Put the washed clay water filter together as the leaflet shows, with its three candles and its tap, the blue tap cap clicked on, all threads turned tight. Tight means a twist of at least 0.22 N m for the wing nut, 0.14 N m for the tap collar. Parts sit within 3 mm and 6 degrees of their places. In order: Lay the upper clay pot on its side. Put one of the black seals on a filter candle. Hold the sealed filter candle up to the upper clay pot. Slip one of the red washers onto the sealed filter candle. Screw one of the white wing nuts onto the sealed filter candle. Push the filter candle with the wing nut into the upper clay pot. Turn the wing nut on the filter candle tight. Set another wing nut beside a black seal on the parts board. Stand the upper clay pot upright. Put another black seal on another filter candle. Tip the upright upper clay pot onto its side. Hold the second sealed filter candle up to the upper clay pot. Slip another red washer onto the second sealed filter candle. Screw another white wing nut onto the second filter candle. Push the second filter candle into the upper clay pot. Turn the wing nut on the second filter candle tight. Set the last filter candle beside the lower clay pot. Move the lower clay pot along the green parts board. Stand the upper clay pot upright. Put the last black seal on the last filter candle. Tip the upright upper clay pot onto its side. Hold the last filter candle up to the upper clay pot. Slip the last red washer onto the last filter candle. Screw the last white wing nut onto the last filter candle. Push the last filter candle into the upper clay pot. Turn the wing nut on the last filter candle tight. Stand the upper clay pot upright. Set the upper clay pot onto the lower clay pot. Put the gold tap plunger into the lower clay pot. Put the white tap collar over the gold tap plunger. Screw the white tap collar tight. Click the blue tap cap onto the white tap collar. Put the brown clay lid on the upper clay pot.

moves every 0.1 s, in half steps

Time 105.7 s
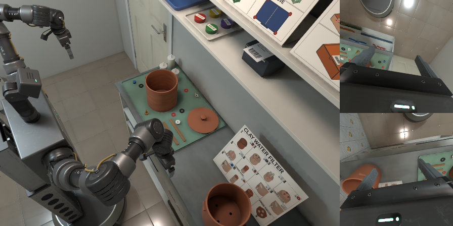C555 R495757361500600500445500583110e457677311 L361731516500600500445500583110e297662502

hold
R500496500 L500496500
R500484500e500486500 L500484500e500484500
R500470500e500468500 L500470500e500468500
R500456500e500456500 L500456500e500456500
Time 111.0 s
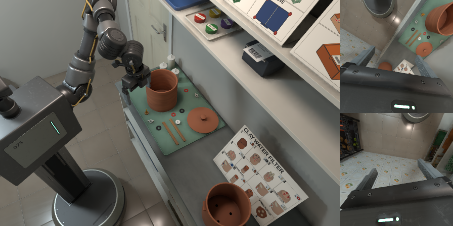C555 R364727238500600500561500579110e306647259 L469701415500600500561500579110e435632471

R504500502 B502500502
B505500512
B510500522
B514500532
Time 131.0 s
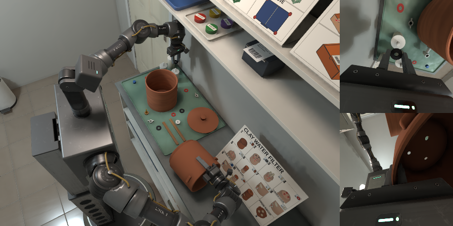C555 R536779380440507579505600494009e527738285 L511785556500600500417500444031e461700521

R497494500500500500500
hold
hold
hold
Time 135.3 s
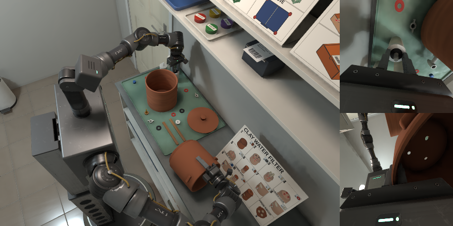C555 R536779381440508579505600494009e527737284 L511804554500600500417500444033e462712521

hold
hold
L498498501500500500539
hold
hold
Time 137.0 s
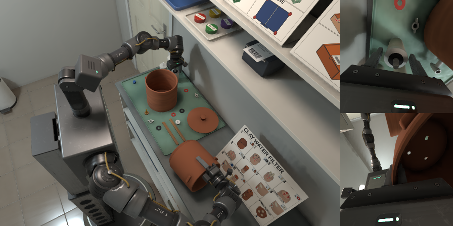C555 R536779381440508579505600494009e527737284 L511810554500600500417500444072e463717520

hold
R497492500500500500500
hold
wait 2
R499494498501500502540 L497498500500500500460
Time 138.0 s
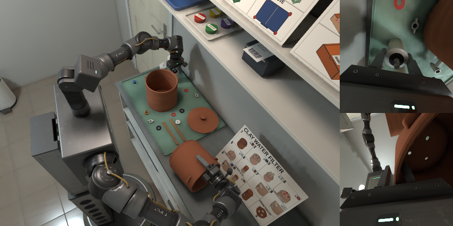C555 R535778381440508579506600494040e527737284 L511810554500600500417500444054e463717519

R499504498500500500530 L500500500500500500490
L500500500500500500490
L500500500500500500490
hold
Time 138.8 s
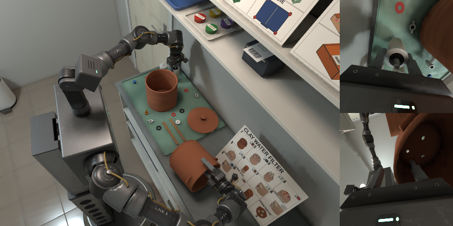C555 R542778372440507580505600494070e528735284 L512800553503600498420501440054e460711522

R559470422496500501500 L530384441476454475500
R547436449490502503500 L540390424468450469500
R525410490485502504500 L542400410463452465500
R505396524481504505500 L542408400460454465500
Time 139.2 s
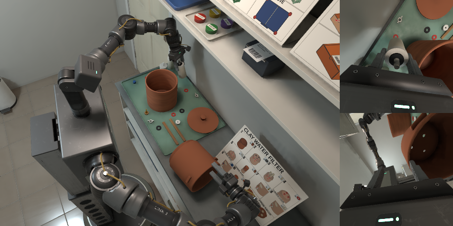C555 R550765364441512580503599487070e529724282 L520779537528594482445500417054e444702532

R485402552481504505500 L537414388456456466500
R468418573484506505500 L533420382450460468500
R453450587492508503500 L526426374442464471500
R442478592503510500500 L520434369438470475500
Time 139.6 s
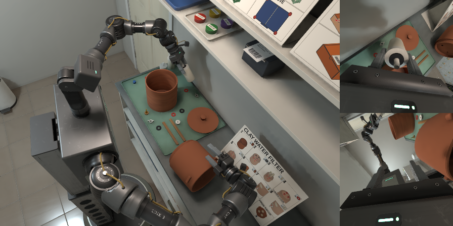C555 R543751379444518581500597478070e528721279 L526764513553577464467479408054e429707539

R432498595519510498500 L511444363434476480500e449542516
R424504594535512496500 L501450360433482486500
R433502580536512498500 L493460359432488494500
R452496562526510498500 L484466358430492501500
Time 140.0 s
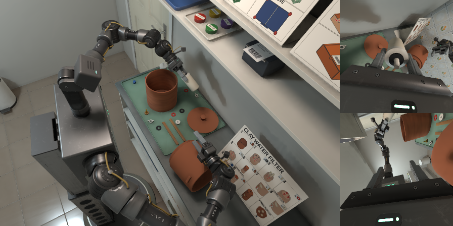C555 R529751396450503587500600496070e525737279 L527755486564551443475443422054e421715540

R473494544 L477474359429498509500
R485498527506502501500 L472482362429504516500
R493500513 L470490362431508522500
L465494360435508527500e527562482
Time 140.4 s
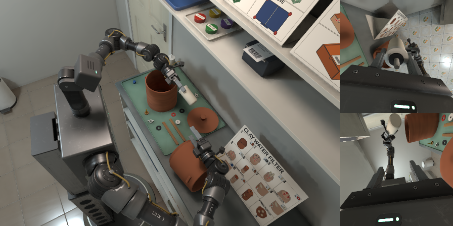C555 R526751401451500587500600500070e525741282 L522752459558526423483411457054e422726539

L464494361439510529500e539560475
L464496364444512528500
L470498379454510523500
L476498397467506516500
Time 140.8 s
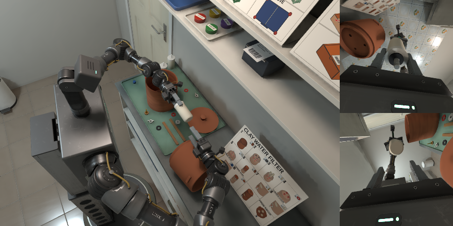C555 R526751401451500587500600500070e525741282 L516751433550506414498400492054e430739533

L484498424478504507500
L490498447487502503500
L492498470
L496498488497500500500
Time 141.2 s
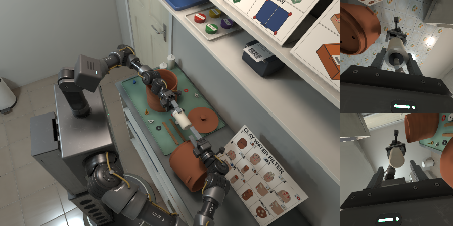C555 R526751401451500587500600500070e525741282 L514751423549501413501400500054e435747529

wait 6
L500500500
hold
hold
R498500501
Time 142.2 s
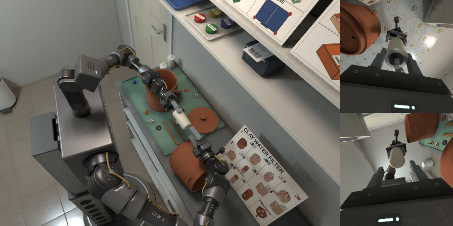C555 R526751401451500587500600500070e525741282 L514751423549500413500400500054e435747528

R493500513
R485500527503498500500
R481500535
R481500535501500502500
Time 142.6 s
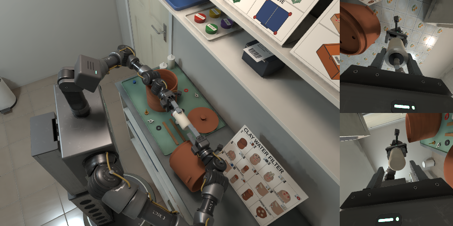C555 R524751405451499587500600502070e526743285 L514751423549500413500400500054e435747528

R483498533e509504521
R482498529
R489498519
hold
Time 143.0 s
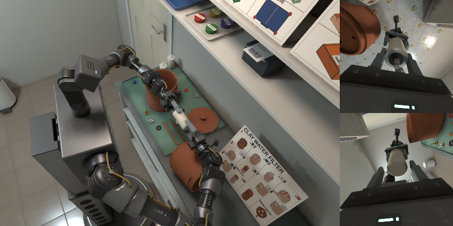C555 R521751411451498587499600501070e527744289 L514751423549500413500400500054e435747528

hold
hold
R499500498500500500460
R500500500500500500460 L500498500
R500500500500500500460
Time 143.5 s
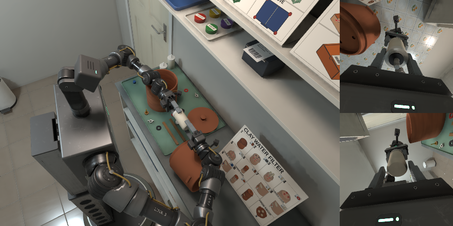C555 R521751411451498587499600501056e527744289 L514751423549500413500400500054e435747528

R498500501500500500460
R498498501502500499460
R498498501502500499490
R499498498502500499490
R499498498500500500490
hold
hold
R498498501
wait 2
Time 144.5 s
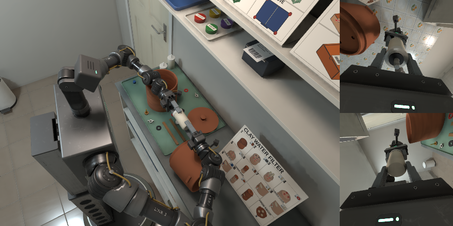C555 R521751411451499587500600501051e527744289 L514751423549500413500400501054e435747528

L500502500500500500512
hold
hold
hold
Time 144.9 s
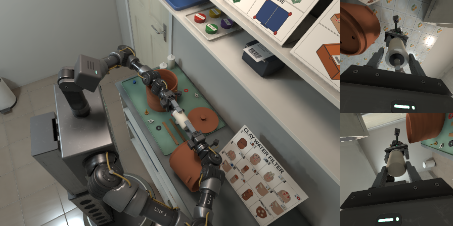C555 R521751411451499587500600501051e527744289 L514751423549499413500400501066e435747528

R510498480 L489498519
R527498446 L472498552
R535494418 L462494582
R528486405 L467484591
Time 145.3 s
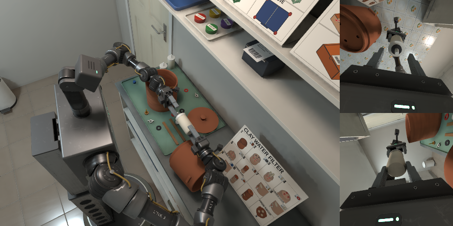C555 R525751402451499587500600501051e525741283 L510751432549500413500400500066e426744533

R517484424 L480482573e446460529
R508490458 L493488540
L500498510500500500500
hold
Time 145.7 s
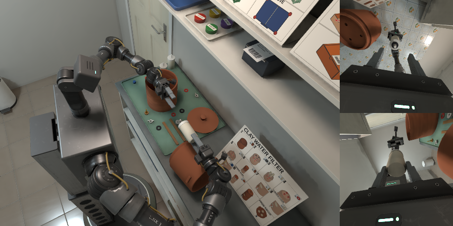C555 R528749392451499587500600501051e522738275 L507749442549500413500400500066e419739536

hold
R497498500503500500500 B500500501
L497498500 B500500511
B500500528
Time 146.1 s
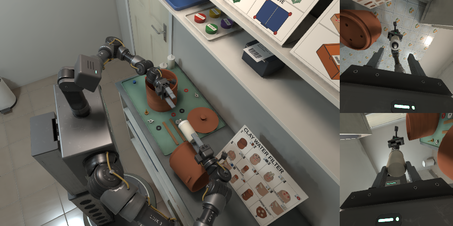C555 R527749393450498587500600502051e523739277 L507749443550500413500400500066e418739536

R498498504 B500500546
R499498508 L498500507 B500500556
B500500555
B500500546
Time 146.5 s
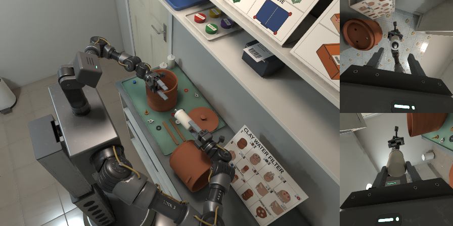C555 R524749412438498578499600502051e537739295 L496749458562500422500400500066e394739536

B500500531
hold
R502500493 L505500494
hold
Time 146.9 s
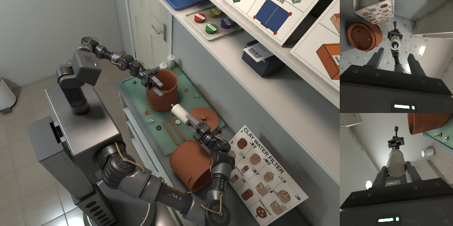C555 R522749418434498575499600502051e541739302 L492749462566500425500400500066e385739535

hold
hold
R523494485498500501500 L499496531505502504473
R552492463498502504500 L502494562509504508500
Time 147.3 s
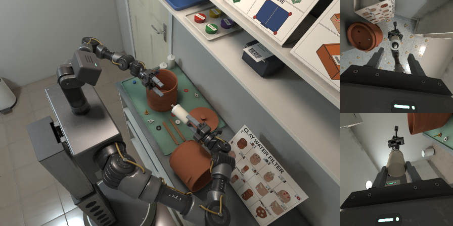C555 R523748417434498575499600501051e541738302 L492749463566501425501400499062e386738536

R581492438493504508500 L502492594517508512500
R593496424490506513500 L497496611522512519500
R595500410488506517500 L487500624529512521500
R584506403486506518500 L478510625530512522500
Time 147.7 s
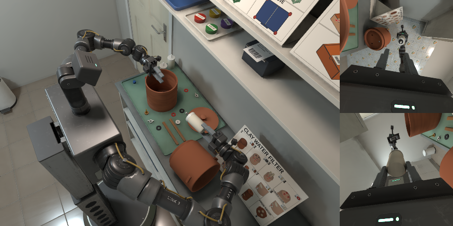C555 R541748403437498577491600495051e539733294 L491748485560519422511402485039e383726538

R574512395488506517500 L470522624534512524500
R566516389488504514500 L464534624537510525500
R555520382492504509500 L459546620541506527500e525428506
R547520378494502502500 L457556619543502530500
